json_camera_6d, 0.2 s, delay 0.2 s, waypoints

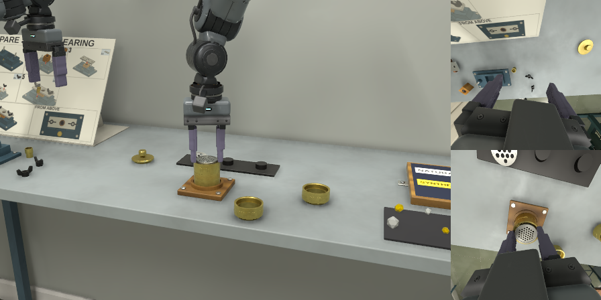R -40 11 985, -1 95 33, 100 -2 8, 45. L -445 -177 1149, -1 94 33, 84 18 -52, 94. Base. Camera 415, 1 -94 -33
{"right": {"position": [-0.040, 0.011, 0.985], "rotation": [-0.080, -0.325, 0.942, 0.997, -0.018, 0.078], "gripper": 0.045}, "left": {"position": [-0.445, -0.177, 1.149], "rotation": [0.549, -0.271, 0.790, 0.836, 0.185, -0.517], "gripper": 0.094}, "base": [0.000, 0.000, 0.000]}

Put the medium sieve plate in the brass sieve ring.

{"right": {"position": [-0.040, 0.011, 0.985], "rotation": [-0.076, -0.330, 0.941, 0.997, -0.021, 0.073], "gripper": 0.053}, "left": {"position": [-0.445, -0.177, 1.149], "rotation": [0.550, -0.271, 0.790, 0.835, 0.185, -0.517], "gripper": 0.094}, "base": [0.000, 0.000, 0.000]}
